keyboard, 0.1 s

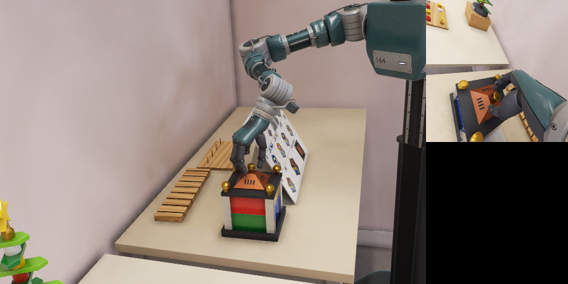R 62 526 1140, 1 100 -4, -89 -1 -45, 36, tips 14 21 124, 24 72 126, 6 72 125, -10 40 66, -21 39 60. Base. Camera 714, -3 36 93, 100 9 0

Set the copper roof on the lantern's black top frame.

> d1 r11 z3 thumb 1 -1 0 index 0 1 0 middle 0 3 0
